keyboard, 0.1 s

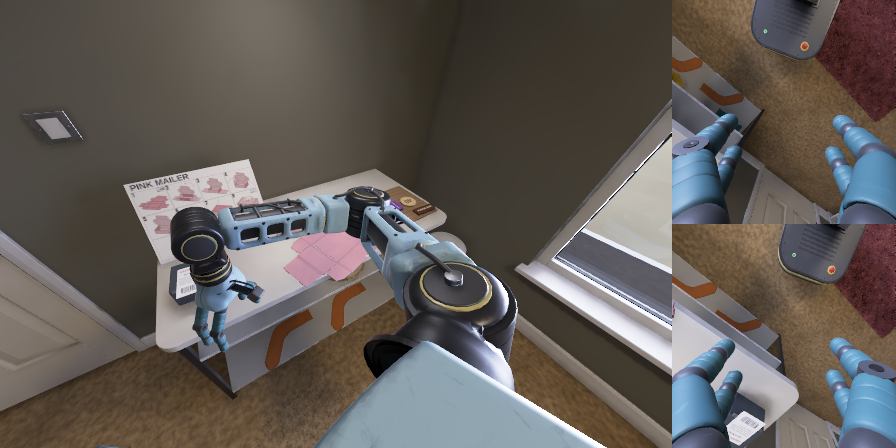R -212 451 232, -2 100 -7, -30 -7 -95, 92, tips 19 -55 132, 19 53 134, -19 53 134, -19 -53 134. L -292 451 -26, 2 100 6, -30 7 -95, 92, tips 19 55 132, 19 -53 134, -19 -53 134, -19 53 134. Base. Head -54 39. Camera 658, 0 64 76, 100 -1 0

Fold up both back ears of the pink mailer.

R> a1 f2 z4 thumb 0 2 0 index 0 -2 0 middle 0 -1 0 ring 0 2 0 L> f2 w1 z4 thumb 0 -2 0 index 0 2 0 middle 0 1 0 ring 0 -1 0
